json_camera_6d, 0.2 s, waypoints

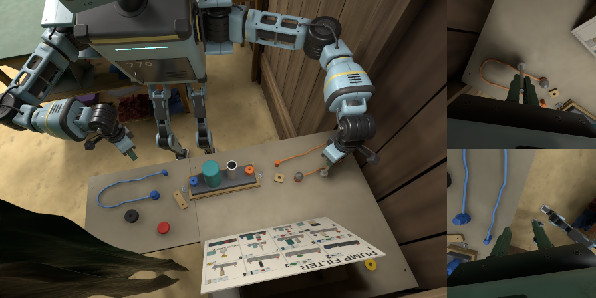R -348 14 932, 5 49 87, -70 -60 38, 44. L 365 44 844, 7 48 87, -84 51 -21, 9. Base. Camera 889, -6 -48 -87
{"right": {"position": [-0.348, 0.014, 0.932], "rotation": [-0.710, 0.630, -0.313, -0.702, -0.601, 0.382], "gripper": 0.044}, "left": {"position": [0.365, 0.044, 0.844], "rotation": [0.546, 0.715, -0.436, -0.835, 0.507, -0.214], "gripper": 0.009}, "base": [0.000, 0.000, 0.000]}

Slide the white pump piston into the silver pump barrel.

{"right": {"position": [-0.348, 0.014, 0.932], "rotation": [-0.710, 0.630, -0.313, -0.702, -0.601, 0.382], "gripper": 0.044}, "left": {"position": [0.364, 0.042, 0.840], "rotation": [0.546, 0.716, -0.435, -0.835, 0.507, -0.214], "gripper": 0.000}, "base": [0.000, 0.000, 0.000]}
